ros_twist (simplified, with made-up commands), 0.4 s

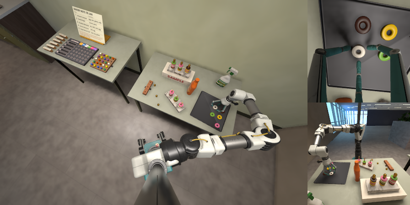R 273 -741 30, 0 0 -100, -34 94 0, 56, tips 0 -34 200, 30 17 199, -29 17 199. Base. Camera 127 -29 1038, 35 -10 -93, -29 -96 -1

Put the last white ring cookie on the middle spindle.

twist: {linear: {x: -0.001, y: -0.003, z: -0.021}, angular: {x: 0.00, y: 0.00, z: 0.00}}
gripper: {position: 0.027}
thumb: {thumb_x: 0.000, thumb_y: 0.015, thumb_z: 0.000}
index: {index_x: -0.012, index_y: -0.007, index_z: -0.001}
middle: {middle_x: 0.012, middle_y: -0.007, middle_z: -0.001}
cmd_vel: {linear: {x: 0.000, y: 0.000}, angular: {z: 0.000}}
